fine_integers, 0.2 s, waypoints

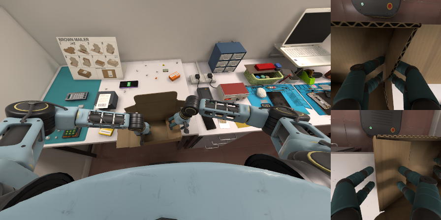R 359 -93 864, -1 22 -97, -5 97 22, 49, tips 18 -32 131, 19 33 131, -19 32 131, -19 -33 131. L 353 106 821, 15 0 -99, -6 100 -1, 0, tips 18 5 131, 19 -8 131, -19 -5 130, -19 9 131. Base. Camera 117 -6 1485, 50 -4 -87, -8 -100 0
35941,-9327,86418,793,-31139,-3543,4855,1842,-3206,13074,1857,3268,13082,-1857,3204,13083,-1857,-3288,13130,35272,10580,82085,-882,29924,-32,0,1811,543,13085,1857,-814,13097,-1857,-545,12999,-1857,882,13101,0,0,0

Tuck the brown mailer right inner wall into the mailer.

36053,-9337,84352,793,-31359,-244,4902,1841,-3220,13076,1857,3344,13102,-1857,3303,13081,-1857,-3225,13140,35225,10638,81350,-864,29828,16,0,1872,-566,12607,1857,901,12310,-1857,839,12303,-1857,-766,12323,0,1,0
